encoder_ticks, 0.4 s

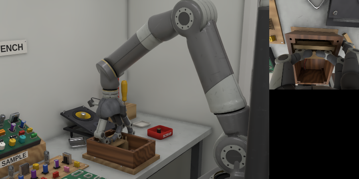R joints -16 17 -15 108 -13 65 64, 551 24 854, 0 -1 -100, 13 -99 1, 8, tips 0 -17 157, 30 95 176, 0 14 160, -30 94 177. Torso joints 573. Base. Camera -342 869 1341, 66 -72 -23, -74 -68 1
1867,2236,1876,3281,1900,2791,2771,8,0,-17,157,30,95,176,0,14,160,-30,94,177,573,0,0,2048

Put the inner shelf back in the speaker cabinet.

1867,2236,1876,3281,1900,2791,2771,14,0,-19,157,30,94,176,0,17,160,-30,94,176,573,0,0,2048
